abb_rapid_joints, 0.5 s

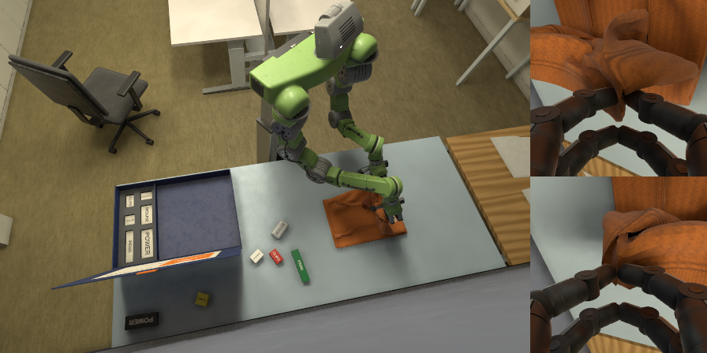R joints -18 11 36 74 141 116 12, 626 -23 195, 43 13 -89, -78 56 -29, 0, tips 18 -9 144, 18 7 143, -18 5 142, -18 -5 142. L joints -26 -23 47 103 27 -121 29, 486 68 193, 53 2 -85, -72 55 -43, 1, tips 19 10 144, 18 -7 144, -18 -5 143, -18 5 143. Torso joints 719. Base. Camera 484 -738 1459, -29 31 -91, 69 72 2
T_ROB_R: MoveAbsJ [-18.0,10.9,36.3,74.3,140.8,116.2,11.8], vmax, fine, tool0;
T_ROB_R: g_MoveTo 0.0;
T_ROB_R: Set_thumb [18.3,-8.9,143.8];
T_ROB_R: Set_index [18.4,6.9,143.3];
T_ROB_R: Set_middle [-18.4,4.8,142.4];
T_ROB_R: Set_ring [-18.4,-4.6,142.5];
T_ROB_L: MoveAbsJ [-26.2,-22.8,47.1,102.8,27.1,-121.4,29.3], vmax, fine, tool0;
T_ROB_L: g_MoveTo 0.6;
T_ROB_L: Set_thumb [18.8,9.9,144.4];
T_ROB_L: Set_index [18.4,-6.7,144.1];
T_ROB_L: Set_middle [-18.4,-4.8,143.2];
T_ROB_L: Set_ring [-18.4,4.6,143.2];
Set_torso [719.3];
Set_base [0.0,0.0,0.0];

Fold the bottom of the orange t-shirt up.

T_ROB_R: MoveAbsJ [-20.8,17.7,32.6,68.6,141.6,112.3,16.4], vmax, fine, tool0;
T_ROB_R: Set_thumb [18.3,14.8,129.9];
T_ROB_R: Set_index [18.4,-25.5,121.8];
T_ROB_R: Set_middle [-18.4,-24.9,123.0];
T_ROB_R: Set_ring [-18.4,25.5,122.2];
T_ROB_L: MoveAbsJ [-19.2,-21.3,46.5,101.9,29.4,-119.3,22.5], vmax, fine, tool0;
T_ROB_L: g_MoveTo 0.0;
T_ROB_L: Set_thumb [18.6,-14.7,129.8];
T_ROB_L: Set_index [18.4,27.5,120.8];
T_ROB_L: Set_middle [-18.4,26.9,121.4];
T_ROB_L: Set_ring [-18.4,-27.3,120.3];
Set_base [-19.7,-30.2,-0.1];
